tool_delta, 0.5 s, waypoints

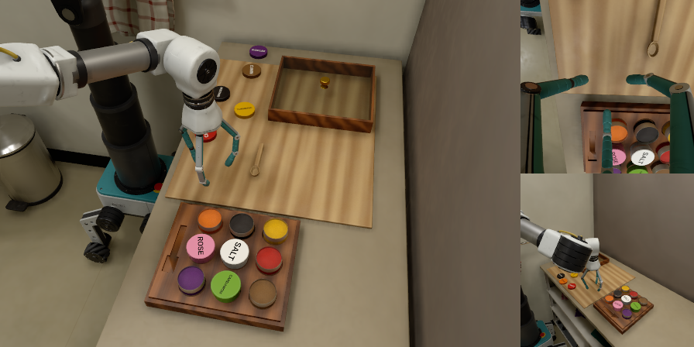R -121 782 656, 1 100 -1, 79 -2 -62, 70, tips 0 -41 200, 36 21 200, -36 21 200. Base. Camera 870, 0 78 63, 100 1 0

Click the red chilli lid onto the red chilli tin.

R615372517501500497501t500500500i500500500m500500500 B500500500
